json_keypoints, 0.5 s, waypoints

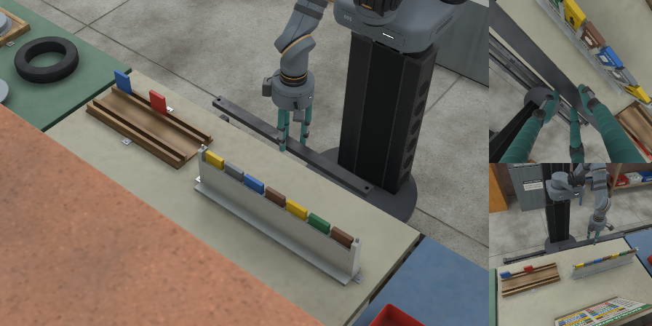R 559 85 979, 1 0 -100, 100 -3 1, 46. Base. Camera 1607 839 2254, -52 -45 -73, -64 77 -2
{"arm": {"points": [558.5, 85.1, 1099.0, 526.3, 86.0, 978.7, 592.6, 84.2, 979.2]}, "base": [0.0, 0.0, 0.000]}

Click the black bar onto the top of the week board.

{"arm": {"points": [665.1, 132.0, 1120.9, 637.2, 132.5, 1000.5, 696.4, 132.1, 1001.4]}, "base": [0.0, 0.1, 0.000]}
